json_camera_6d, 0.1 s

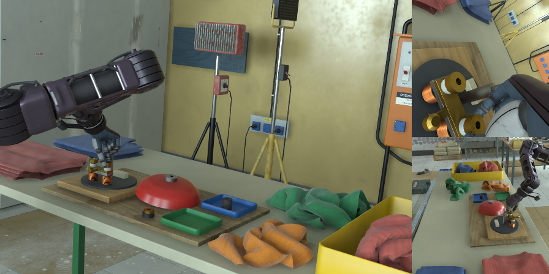R -278 72 1551, 17 98 13, 25 -17 95, 10, tips 12 23 104, 14 56 106, 6 36 54, -8 34 49, -18 33 44. Base. Camera 505, 7 -98 -20
{"arm": {"position": [-0.278, 0.072, 1.551], "rotation": [-0.953, 0.133, 0.273, 0.250, -0.169, 0.953], "gripper": 0.010, "thumb": [0.012, 0.023, 0.104], "index": [0.014, 0.056, 0.106], "middle": [0.006, 0.036, 0.054], "ring": [-0.008, 0.034, 0.049], "little": [-0.018, 0.033, 0.044]}, "base": [0.000, 0.000, 0.000]}

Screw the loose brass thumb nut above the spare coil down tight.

{"arm": {"position": [-0.279, 0.071, 1.551], "rotation": [-0.688, 0.067, 0.722, 0.717, -0.083, 0.692], "gripper": 0.000, "thumb": [0.015, 0.037, 0.100], "index": [0.015, 0.040, 0.101], "middle": [0.006, 0.037, 0.053], "ring": [-0.008, 0.034, 0.048], "little": [-0.018, 0.034, 0.043]}, "base": [0.000, 0.000, 0.000]}
